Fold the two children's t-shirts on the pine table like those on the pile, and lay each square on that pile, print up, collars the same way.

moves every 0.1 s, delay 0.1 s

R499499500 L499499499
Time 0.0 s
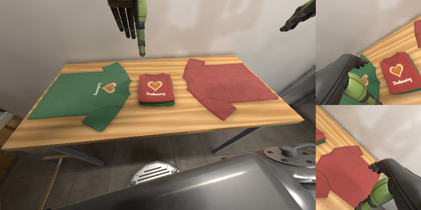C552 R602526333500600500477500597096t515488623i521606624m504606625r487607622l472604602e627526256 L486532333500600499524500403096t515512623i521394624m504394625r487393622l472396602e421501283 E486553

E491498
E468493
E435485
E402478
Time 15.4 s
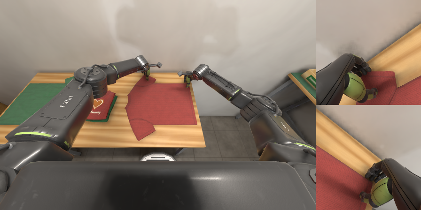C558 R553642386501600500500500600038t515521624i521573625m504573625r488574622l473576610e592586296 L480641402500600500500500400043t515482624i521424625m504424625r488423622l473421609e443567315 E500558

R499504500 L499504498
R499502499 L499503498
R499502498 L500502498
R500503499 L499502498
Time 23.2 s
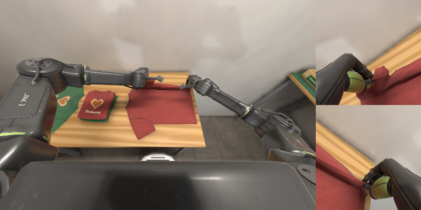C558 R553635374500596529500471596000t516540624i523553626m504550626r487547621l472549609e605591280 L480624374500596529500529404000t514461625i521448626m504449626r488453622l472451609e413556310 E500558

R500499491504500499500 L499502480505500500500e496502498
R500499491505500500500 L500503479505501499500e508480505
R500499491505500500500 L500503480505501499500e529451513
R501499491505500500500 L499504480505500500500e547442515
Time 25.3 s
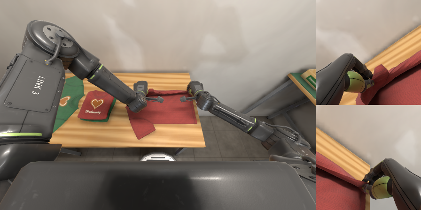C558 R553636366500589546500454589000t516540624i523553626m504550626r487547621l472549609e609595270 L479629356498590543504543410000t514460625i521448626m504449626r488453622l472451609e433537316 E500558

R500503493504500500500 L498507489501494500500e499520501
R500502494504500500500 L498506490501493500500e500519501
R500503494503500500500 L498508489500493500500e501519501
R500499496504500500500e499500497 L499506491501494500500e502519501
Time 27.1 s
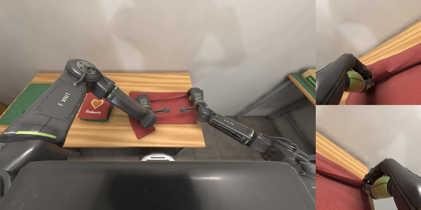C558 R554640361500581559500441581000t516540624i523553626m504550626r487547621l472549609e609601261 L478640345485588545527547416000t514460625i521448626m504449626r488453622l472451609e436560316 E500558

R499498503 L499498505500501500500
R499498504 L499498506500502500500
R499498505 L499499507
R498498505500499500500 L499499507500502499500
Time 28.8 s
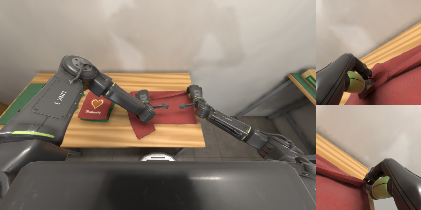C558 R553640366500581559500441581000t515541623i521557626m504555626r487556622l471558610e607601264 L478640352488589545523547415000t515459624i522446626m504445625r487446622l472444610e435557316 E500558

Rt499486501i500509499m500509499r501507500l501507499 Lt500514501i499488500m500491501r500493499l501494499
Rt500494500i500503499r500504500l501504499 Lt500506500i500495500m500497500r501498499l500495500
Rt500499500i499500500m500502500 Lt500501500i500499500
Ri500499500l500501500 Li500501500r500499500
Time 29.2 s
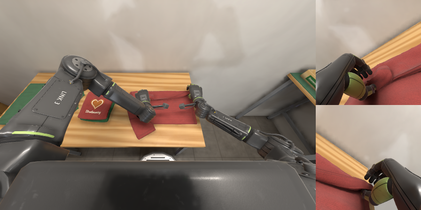C558 R553640366500581559500441581025t515527624i521566625m504566625r488566622l473568609e607601264 L478640352488589545523547415024t515473624i521433625m504434625r488434622l472432609e435557316 E500558

Ri500499500
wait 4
L499499498
R499499496498500499500 L500499495499500499500
R499499493496500499500 L500500493498500499500
R499499492495500500500 L499500492497500499500
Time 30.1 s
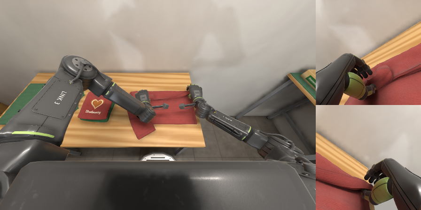C558 R553640365500582557499443582024t515528624i521566625m504566625r487566622l472569609e607600264 L479640351488589544523545414023t515473624i521434625m504434625r487434622l472432609e434557316 E500558

R499499492495500500500 L499500491497500499500
R499498492496500500500 L499500491497500499500
R499498492496500500500 L499501491497500499500
R499498492495500500500 L499501491497500499500
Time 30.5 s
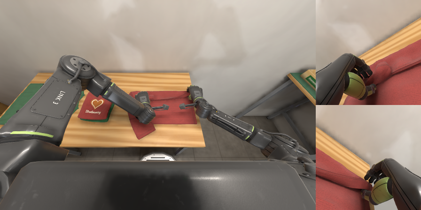C558 R553640362500585552500448585024t515528624i521566625m504566625r487566622l472569609e609599265 L479640348489591540524542412023t515473624i521434625m504434625r487434622l472432609e434557316 E500558

R499499493495500499500 L499500492497500499500
R499499495 L499500495
hold
hold
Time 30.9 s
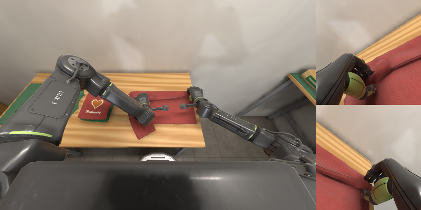C558 R553640360501588547499453588024t515528624i521566625m504566625r487566622l472569609e610597265 L478641345490592537524538411023t515473624i521434625m504434625r487434622l472432609e433557316 E500558

hold
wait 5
R499499498499500500500 L499499498499500500500
R499499497497500500500 L500500496497500499500
R499499496495500500500 L500500495496500499500
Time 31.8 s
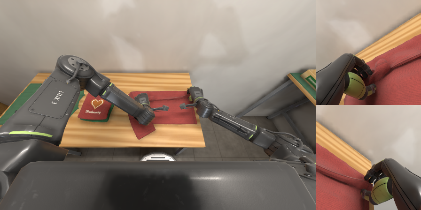C558 R553640359500589546500454589024t515528624i521566625m504566625r487566622l472569609e610597265 L478641344490593536524537410023t515473624i521434625m504434625r487434622l472432609e433557316 E500558

R499500495494500500500 L500500494495500498500
R499500493493500501500 L499501492493500498500
R499500492491500501500 L499502491492500498500
R499499492490500500500 L500502489491500498500
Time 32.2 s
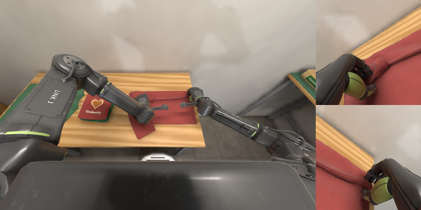C558 R553641356499594535500465594024t515528624i521566625m504566625r487566622l472569609e611595267 L479642341493596526525527407023t515473624i521434625m504434625r487434622l472432609e430555316 E500558

R500500492489500500500 L501501488491500497500
R500500491490500500500 L501500488493501498500
R499499490492500500500 L502500487494502499500
R499499490494500500500 L503500486495502499500
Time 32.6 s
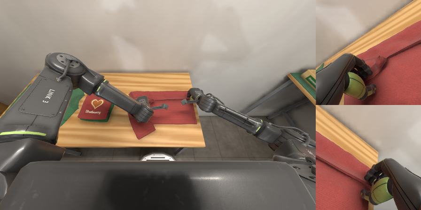C558 R553642353500597522500478597024t515528624i521566625m504566625r487566622l472569609e612592269 L480643336496599516525516405023t515473624i521434625m504434625r487434622l472432609e428554315 E500558

R499499490494500500500 L502499487496502499500
R499499490494500499500 L502499486496502499500
R499499490494500500500 L501500486496502499500
R499499490494500500500 L500499486496502499500
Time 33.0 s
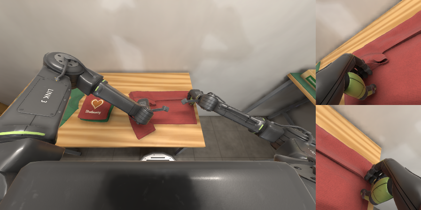C558 R553642349500599513500487599024t515528624i521566625m504566625r487566622l472569609e613591269 L481643330498600509522510403023t515473624i521434625m504434625r487434622l472432609e427554315 E500558

R500497489495500500500 L500497486496502499500
R500493487495500500500e505492503 L500492487497502499500
R499489485495500500500 L499487486496502499500
R499486484495500500500 L499483487496502499500
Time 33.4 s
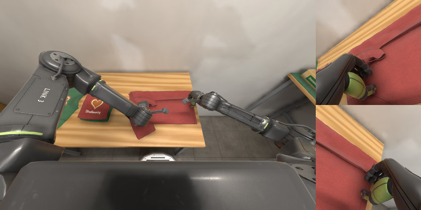C558 R553640343499600505500495600024t515528624i521566625m504566625r487566622l472569609e615588270 L482641324499600504519504402023t515473624i521434625m504434625r487434622l472432609e426553315 E500558

R499485484495500500500 L499481490497502499500
R499485484 L498480491
R499485484 L498478493
R499486484 L498476494
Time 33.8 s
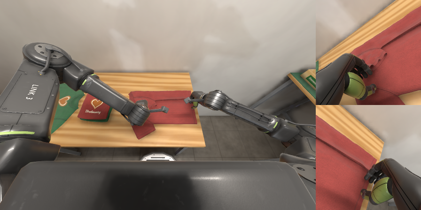C558 R553634336499600500501500600024t515528624i521566625m504566625r487566622l472569609e617585269 L481633320500600500517500402023t515473624i521434625m504434625r487434622l472432609e423547315 E500558

R500487485 L497476495
R499488487 L497478497
R499490489 L498482498
R499492492 L498485499
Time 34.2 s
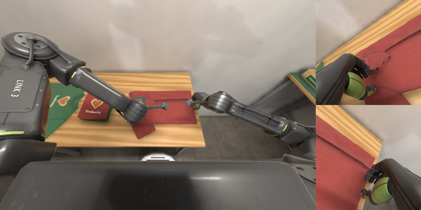C558 R553629330499600500501500600024t515528624i521566625m504566625r487566622l472569609e620582267 L481622319500600500517500402023t515473624i521434625m504434625r487434622l472432609e420539313 E500558

R499494494 L498489499
R499496497 L498494499
L499497499
hold
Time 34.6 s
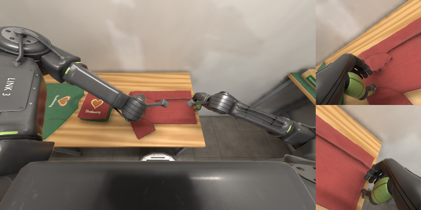C558 R553627329499600500501500600024t515528624i521566625m504566625r487566622l472569609e620581266 L480620319500600500517500402023t515473624i521434625m504434625r487434622l472432609e419537313 E500558

hold
R499500497t500495500i500505500m500506500r500505500l500505500 L499501495500501500500t500506500i500494500m500493500r500494500l501494500
R499501494 L499503491t500510500i500490500m500489500r500490500l501490500
R499503491500499499500m500504500r500504500 L499506487500502500500
R498504489 L499509483500503500500
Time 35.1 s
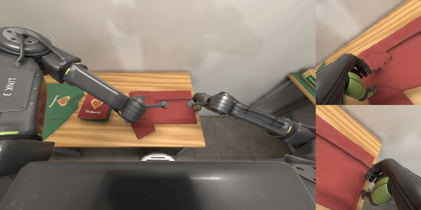C558 R553628328499600500501500600031t515524624i521569625m504570625r487570622l472572609e621581266 L480620317500600500517500401034t515478624i521429625m504428625r487428622l473426610e419538313 E500558

R498505488 L498511481500504500500
R498506488 L498512482500504500500
R498508489 L499513483500504500500
R498508490 L499514484500504500500
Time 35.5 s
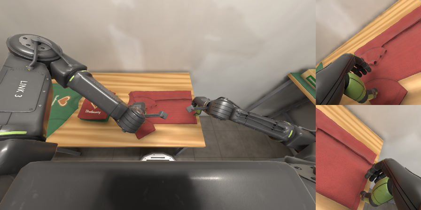C558 R552631323500600500500500600034t515523624i521571625m504571625r487571622l472573609e621582263 L480626309500600500511500401044t515482624i521424625m504423625r487424622l473422609e422544314 E500558

R499509491 L499516485500504500500
R499509492 L499516487500503500500
R499510493 L499517489500503500500
R499510494 L499518490500503500500
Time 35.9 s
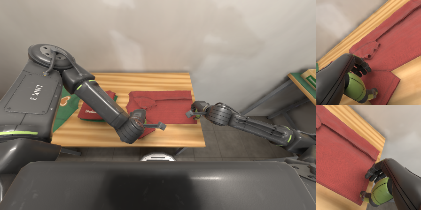C558 R552635320500600500500500600034t515523624i521571625m504571625r487571622l472573609e621583261 L480633304500600500505500400044t515482624i521424625m504423625r487424622l473422609e425551315 E500558

R499511495 L499519491500503500500
R499510496 L499518493500503500500
R499508497 L499515495
R499506498 L499510496500501499500
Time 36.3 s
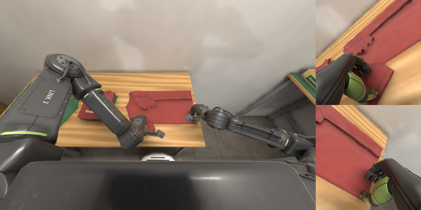C558 R552640318500600500500500600034t515523624i521571625m504571625r487571622l472573609e621585259 L480640301500600500501500400044t515482624i521424625m504423625r487424622l473422609e427556315 E500558

L499504498
L499501499
R500499499
hold
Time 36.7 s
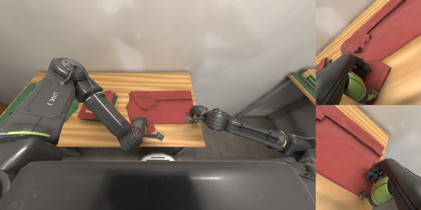C558 R552642318500600500500500600034t515523624i521571625m504571625r487571622l472573609e621585259 L480643300500600500500500400044t515482624i521424625m504423625r487424622l473422609e427558315 E500558

hold
R499500500 L499501500
R499502501 L499502501
R499503500 L499503501
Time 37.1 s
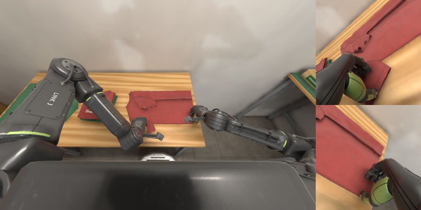C558 R552642319500600500500500600034t515523624i521571625m504571625r487571622l472573609e621585259 L480644301500600500500500400044t515482624i521424625m504423625r487424622l473422609e427558315 E500558

R499503499 L499502500
R499503499 L499502499
R499502499 L499502499
R499502499 L499503499
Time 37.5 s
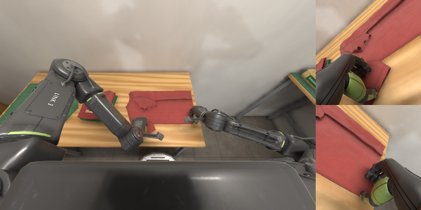C558 R552644319500600500500500600033t515523624i521571625m504571625r487571622l472573609e621586259 L480644301500600500500500400044t515483624i521424625m504424625r487424622l473422609e427559315 E500558

R499503499
L499502499m500500501
hold
Ri500501500
Lm501500501
Ri500502501m500502501 Li501499500
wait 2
Rt500503500i500498500m500498500r500496500l500496500 L499502499t500496500i500503500m500504500r500504500l500502500
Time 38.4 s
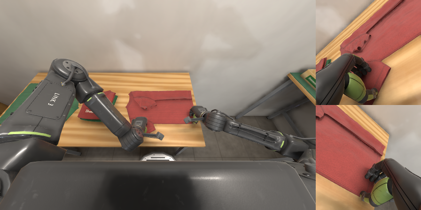C558 R552644319500600501500499600033t515522624i521570625m504571625r487571622l472573609e621586259 L480644301500600500500500400044t515483624i522424625m504424625r487424622l473422609e427559315 E500558

R499502499t500505500i500495500m500496500r500495500l500495500 Lt500495500i500505500m500505500r500506500l500504500
R499502500m500496500r500495500l500495500 L499502501m500505500
R500502501t500504500i500495500m500496500r500495500l500495500 L499502502t500496500i500505500m500505500r500506500l500504500
R500502501t500504500i500494500m500496500r500495500l500495500 L498502502t500496500i500505500m500505500r500506500l500504500
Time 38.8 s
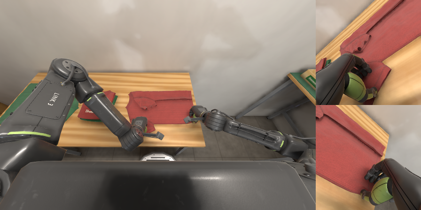C558 R552644320500600501500499600024t515527624i521566625m504566625r487565622l472567609e620586259 L480644302500600500500500400035t515480624i521429625m504429625r487430622l473426609e427559315 E500558

R500502501t500504500i500495500m500496500r500495500l500495500 L498502502t500496500i500505500m500505500r500506500l500504500
R499502501t500504500i500494500m500496501r500495500l501495500 L499502502t500495500i500505500m500505500r500506500l500504500
R499502501t500504500i500494500m500496501r500495500l501495500 L499502502t500495500i500505500m500505500r500506500l500505500
Rt500504500i500494500m500496500r500495500l500495500 L499502502t500495500i500505500m500505500r500506500l500505500
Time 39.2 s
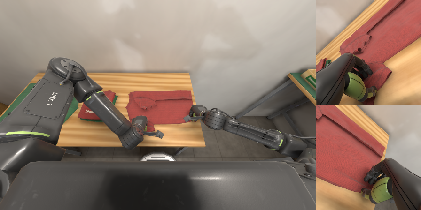C558 R552644321500600501500499600014t515532624i521559626m504561625r487559622l473561609e620587260 L480644303501600500500500400026t514477624i521435625m504435625r487438622l473432609e426558315 E500558

R500503500t500504500i500494500m500495500r500495500l500495500 L499502502t501494500i500505500m500505500r500506500l500505500
R500502501t500505500i500493500m500495500r500494500l500495500 L499502502t501494500i500505500m500505500r500506500l500505500
R500502501499500499500t500505500i500493499m500495500r500494500l500495500 L499502503t501494500i500505500m500505500r500506500l500506500
R499503501t500506500i500492498m500495500r500494500l500495500 L499502503t500494500i500505500m500505500r500506499l500506500
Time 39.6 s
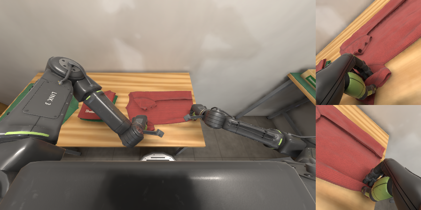C558 R552644322500600501500499600004t515535625i521553626m504555625r487552622l472554609e620587260 L480644304500600500500500400015t515472625i521441626m504441625r487446622l472438609e426557315 E500558

Rt500507499m500495500r500495500l500495500 L499502503t500493500i500505500m500505500r500506499l500506500
R500502500t500503499m500495500 L499501502t500493500i500506500m500505500r500505500l500506500
Rm500495500 L499502503t500492500i500506500m500505500l500506500
Rt501513497i499493498m500498499 L499502503t500492499i500506499m500505500l500506500
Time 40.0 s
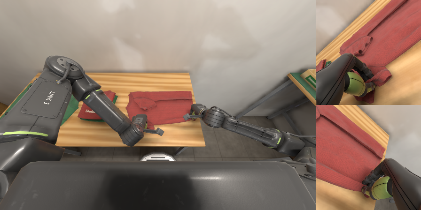C558 R552644323500600500499500600000t515535625i521550626m504550626r487547622l472550609e620587261 L480644305501600500500500400003t514466625i522448626m504447625r487452622l472446610e425556315 E500558

Rt502525491i499488495m501497497 Lt501496499i500505499m500505500l500505500
Rt504534485i498483493m501494496 L499502501t501493498i499503499m500501499
Rt503533485i497482492 Lt502481494i498509497m500503498
R500501499t503532485m500493496 Lt503469488i498514494m500506496
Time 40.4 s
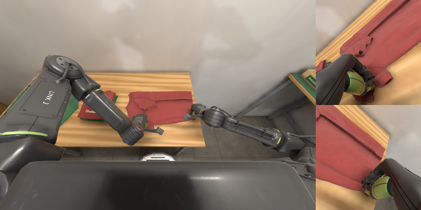C558 R552644322500600500499500600000t515538625i522550625m504549625r487547622l472549609e619587261 L480644306500600500500500400000t515465625i521451625m504450625r487453622l472451610e425556315 E500558

Lt504465484i498517492m500508495
R500502499
Lm501508496
hold
hold
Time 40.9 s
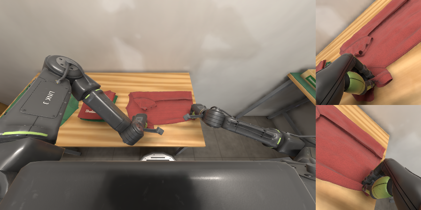C558 R552644322500600500499500600000t515539625i522549625m503549624r487547622l472549609e620587261 L480644306500600500500500400000t515463625i522449626m504450625r487453622l472451610e425556315 E500558

R500500500499500500500 L499498500499500500500
R500499500498500500500 L499495501
R501496501498500500500 L499490502498500500500t504467485
R500493502497500500500 L499485503497500500500
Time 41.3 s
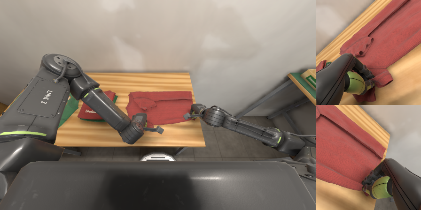C558 R552643322500600498499502600000t515539625i523549625m503549624r487547622l472549609e620587261 L480643306500600498500498400000t515463625i522449626m504450625r487453622l472451610e424555315 E500558

R500491502496500500500 L499482505497501500500
R500491503496501500500 L499482506496501500500
R500492503496501499500 L499483507496500501500
R499493503495500500500 L499484508496500501500
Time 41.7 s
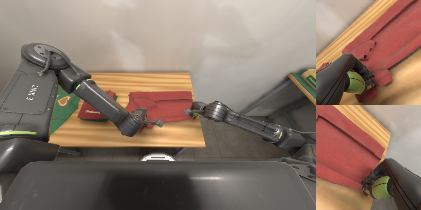C558 R553640323500600492500508600000t515540625i523549625m503549624r487547622l472549609e619586263 L480636308500600493500493400000t515462625i522449626m504450625r487453622l472451610e421547314 E500558

R500494504494500500500 L498486509495500500500
R500494504494500500500t504531485 L498488510495500499500
R499495504494500500500 L499488511495500500500
R499495505494500500500 L499489512495500500500
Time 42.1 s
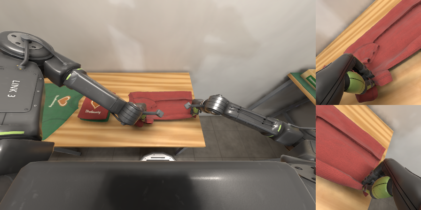C558 R553638325500599484500516599000t515540625i523549625m503549624r487547622l472549609e618585267 L479631312500599486500486401000t515462625i522449626m504450625r487453622l472451610e417539312 E500558

R500495505494500499500 L499489514495500500500
R500496505494500499500 L498490515495500500500
R499496505494500500500 L498491516495500500500
R500497505494500500500 L498493516495500500500
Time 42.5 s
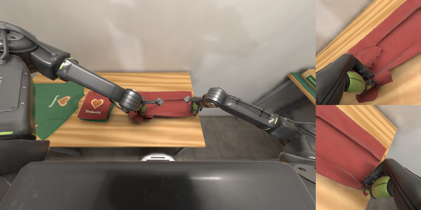C558 R553637327500596473500527596000t515540625i523549625m503549624r487547622l472549609e616585272 L479626319500597477500477403000t515462625i522449626m504450625r487453622l472451610e414532310 E500558

R500497505495500500500 L499494516496500500500
R499498504495499500500 L499495514497500500500
R499499503 L499496511497500500500
R500499502498500500500 L498497507
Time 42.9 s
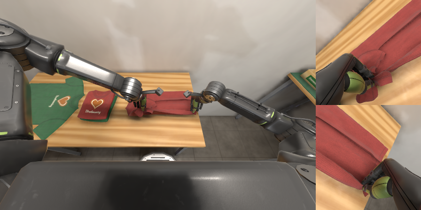C558 R553636329500594467500533594000t515540625i523549625m503549624r487547622l472549609e614585274 L479624325500596472500472404000t515462625i522449626m504450625r487453622l472451610e413531309 E500558

L499499503
hold
hold
L499499499
hold
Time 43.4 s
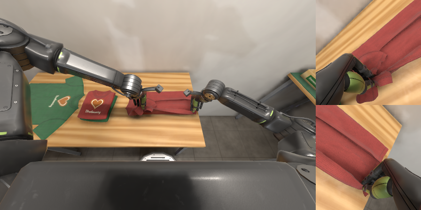C558 R553636329500594466500534594000t515540625i523550625m503549624r487547622l472549609e614585275 L479624327500596471500471404000t515462625i522449626m504450625r487453622l472451610e413531309 E500558

hold
R499499500499500500500 L499499501499500500500
R500499501498500500500 L499499504498501500500
R500499503497500500500 L499500508496502500500
R500499504496500499500 L498502511495503500500e503499501
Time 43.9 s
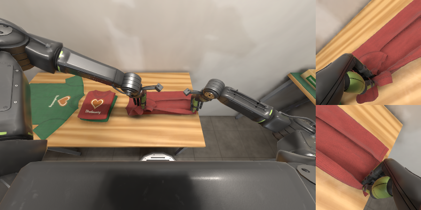C558 R553636330500593463500537593000t515540624i523550625m503549624r487547622l472549609e613585276 L479624329499595468499468405000t515462625i522449626m504450625r487453622l472451610e413531309 E500558

R500500504495500499500 L498503512495503500500
R500501504494500500500i496482492 L499503513495503501500
R500500504494500500500 L499504513494503501500
R500500505494500500500 L499505513494504500500
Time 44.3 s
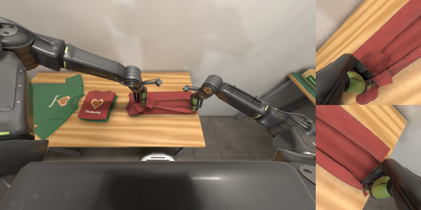C558 R553636331500590456500544590000t515540624i523550625m503549624r487547622l472549609e611585279 L479626333497592461495461408000t515462625i522449626m504450625r487453622l472451610e415531310 E500558

R499501504494500500500 L499506512494504500500
R500500504494500499500 L499506511495503500500
R500500504495500499500 L499507511495503500500
R499501504495500500500 L499508511495504500500
